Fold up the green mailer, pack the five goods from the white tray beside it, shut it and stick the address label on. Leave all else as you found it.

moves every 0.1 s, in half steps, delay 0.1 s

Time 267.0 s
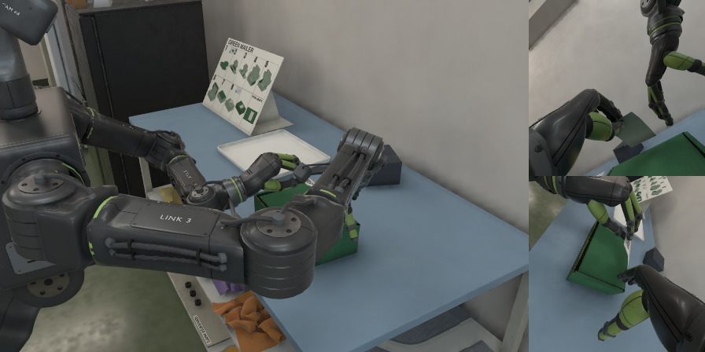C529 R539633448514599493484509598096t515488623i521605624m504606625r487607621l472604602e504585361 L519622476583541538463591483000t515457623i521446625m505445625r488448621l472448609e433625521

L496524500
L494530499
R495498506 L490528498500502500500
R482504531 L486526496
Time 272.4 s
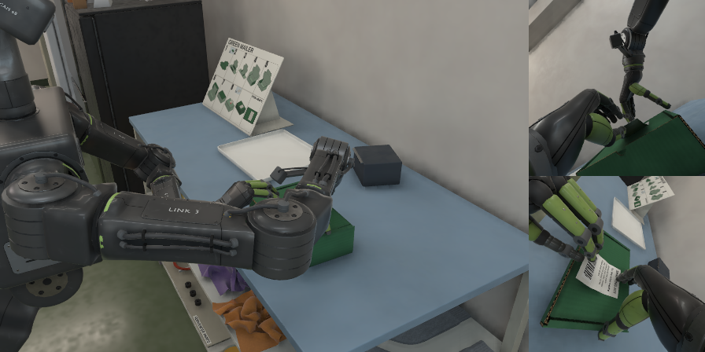C529 R529643469514599499485503599096t515488623i520598626m504604626r487607621l472604602e505590375 L504636470584541536463591483013t515468624i521439625m504439625r487438622l473437609e426634519

Ri501495501m501486502
Ri501496500m501488502
Ri501497500m501489502
Ri501497500m501490502 L503500499
Ri501495501m501491502 L504502500500498500500
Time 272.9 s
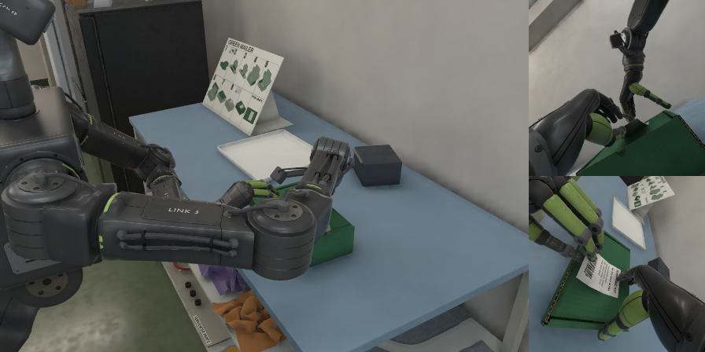C529 R529643469514599499485503599096t515488623i521599626m504602626r487607621l472604602e505590375 L504636469584541536463591484013t515468624i521439625m504439625r487438622l473437609e426634519

Ri501494502 L506504501500496500500
Ri501493502m501492502 L508504501500496500500
Ri500494502m500492502 L510504502
Ri500495501m500493502 L509502504500498500500
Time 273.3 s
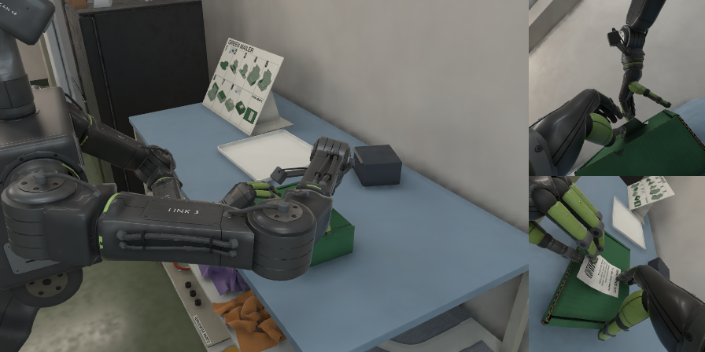C529 R530643469514599499485503599096t515488623i521599626m505603626r487607621l472604602e505590375 L505637470583541538463591483013t515468624i521439625m504439625r487438622l473437609e426634517

Ri500496501m500494502 L507500503
Ri501497500m500494501 L505500502
Ri501498500m500495501
Rm500495501
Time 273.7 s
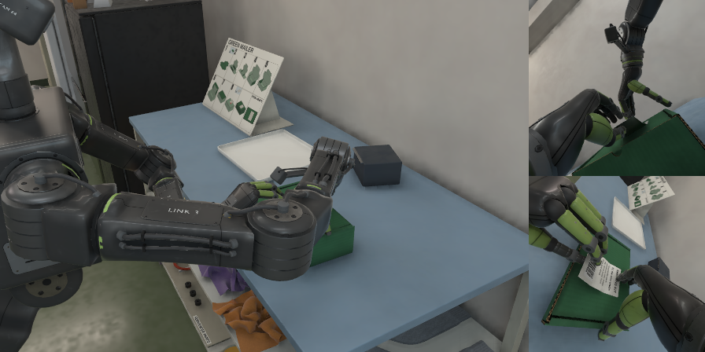C529 R530643468514599499485503599096t515488623i521599626m504603626r487607621l472604602e505590374 L507638470583541539463591482013t515468624i521439625m504439625r487438622l473437609e427634517

Rm500495502
Ri501495501m500495501 Lt500495500i500504500m500505500r500506500l500505500
Rm500496502 L500502500
Ri500493502 L498506499t500495500m500505500r500506500l500506500
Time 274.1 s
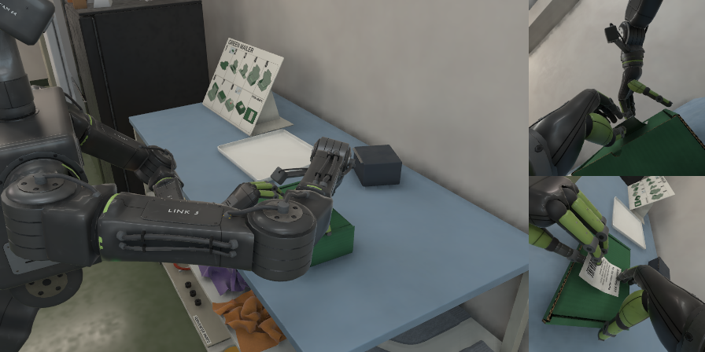C529 R530643468514599499485503599096t515488623i521600625m504604625r487607621l472604602e505590374 L507638470583541539463591482009t515465624i521441625m504442625r487441622l473439609e427634517

Ri500492502 L498508499t500495500i500504500m500505500r500506499l500506500
R500520491m500497502 L498506499t500496500i500504500m500505500r500505500l500506500
R498496499i501493501 Lt500495500i500504500m500505500
R497478497m500497501 Li500504500m500501500
